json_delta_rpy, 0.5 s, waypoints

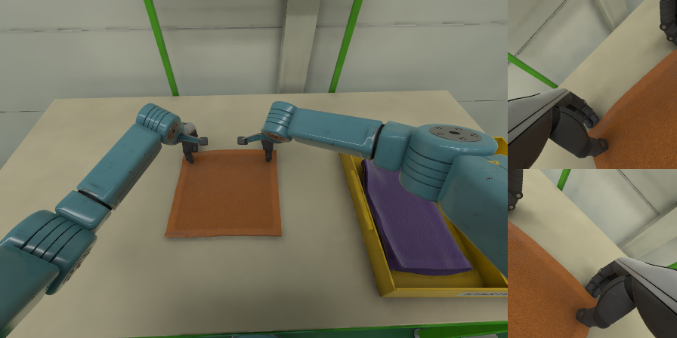R 626 -89 16, -3 0 -100, 100 -7 -3, 33, tips 15 21 125, 21 69 126, 4 68 125. L 639 134 16, -4 0 -100, -100 6 4, 31, tips 15 -23 125, 21 -68 126, 5 -68 126. Base. Head -5 52. Camera 143 -6 554, 62 -5 -79, -8 -100 0

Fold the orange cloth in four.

{"right": {"position": {"x": -6.9, "y": -0.7, "z": -4.0}, "rotation": {"roll": -0.1, "pitch": 0.7, "yaw": 0.0}, "grip": 0.15, "thumb": {"thumb_x": 0.1, "thumb_y": 9.1, "thumb_z": 0.0}, "index": {"index_x": 0.0, "index_y": -11.1, "index_z": 0.1}, "middle": {"middle_x": 0.0, "middle_y": -10.0, "middle_z": 0.0}}, "left": {"position": {"x": -6.2, "y": 1.5, "z": -3.9}, "rotation": {"roll": 0.3, "pitch": 0.9, "yaw": 0.0}, "grip": 0.10, "thumb": {"thumb_x": -0.1, "thumb_y": -11.2, "thumb_z": -0.3}, "index": {"index_x": 0.0, "index_y": 11.2, "index_z": -0.4}, "middle": {"middle_x": -0.6, "middle_y": 11.3, "middle_z": -0.4}}, "base": {"forward": 0.0, "left": 0.1, "turn_left": 0.0}, "head": {"pan": 0.1, "tilt": 0.0}}
